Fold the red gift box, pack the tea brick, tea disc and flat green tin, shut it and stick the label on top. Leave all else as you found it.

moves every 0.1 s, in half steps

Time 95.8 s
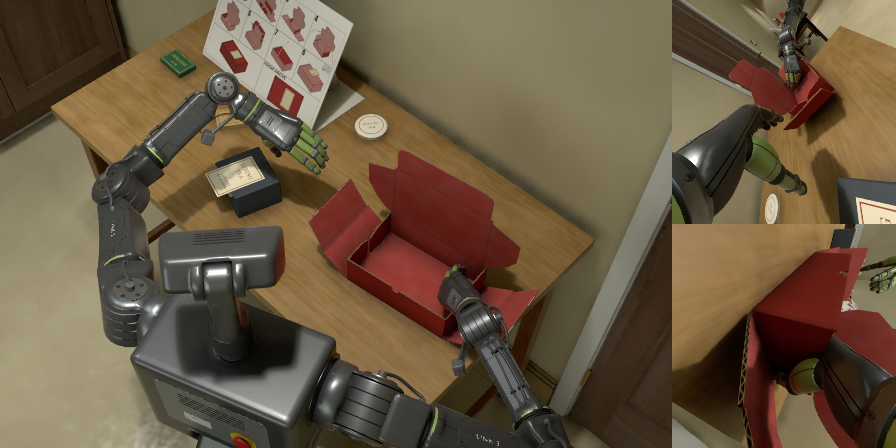C553 R564871479555562556422513561000t515539624i518552626m507552624r488574622l472576609e580830368 L472836544539592509424526560096t515512623i521394624m504393625r488393621l472395602e388820508

hold
L502498500
hold
hold
L497516470t500486501i500509501m500510500r500510500l501507504
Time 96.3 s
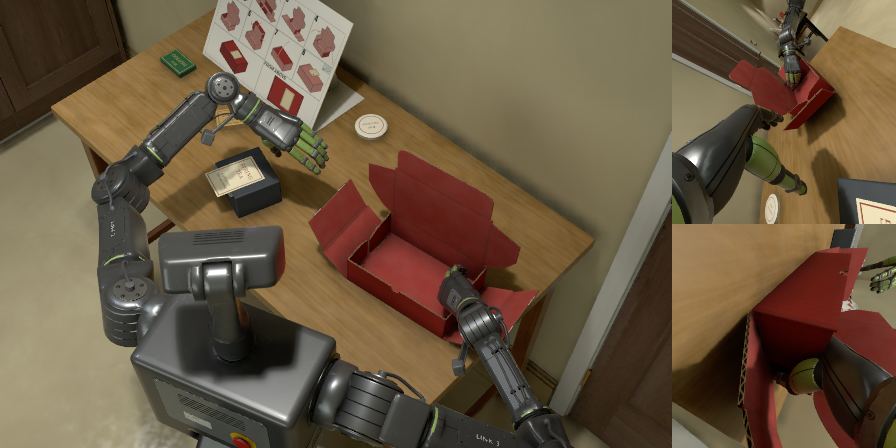C553 R564871479555562556422513561000t515539624i518552626m507552624r488574622l472576609e580830368 L472836543539592509424526560096t515512623i521395624m504394625r488394621l472396602e387820508

L493534444500498500500t500483501i500512501m500512500r500512500l501509505e450520481
L495552452t500485501i500514500m500512500r500512500l501509504e454522480
L500564473t500487500i500511500m500512500r500512500l500509504
L507572486498500500500t500493500i500511500m500512500r500512500l500508503
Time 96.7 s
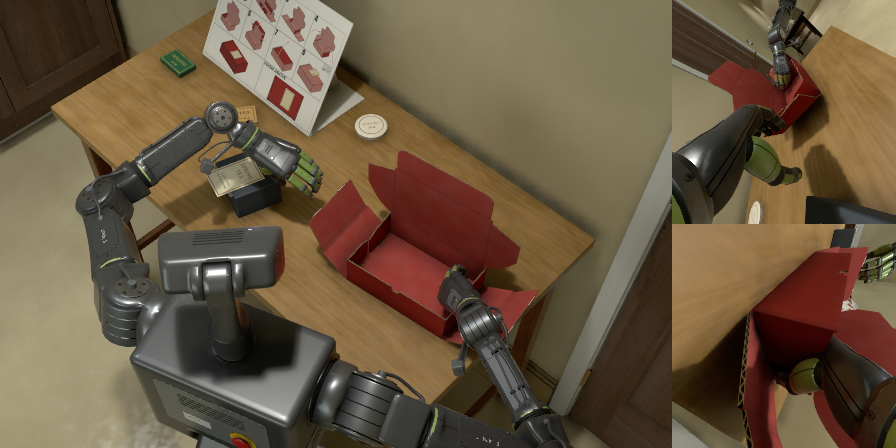C553 R564871479555562556422513561000t516539624i518552626m507552624r488574622l472576609e580830368 L471849534539592510424526559066t515492624i521412625m504410625r488411622l472407608e379825504

L514566491t500494500i500506500m500510500r500505500l500509502
L528532481t500498500i500505500m500505500r500505500
L540494470t500496500i500502500m500500501
L547474464t500488499i500506500m500502500
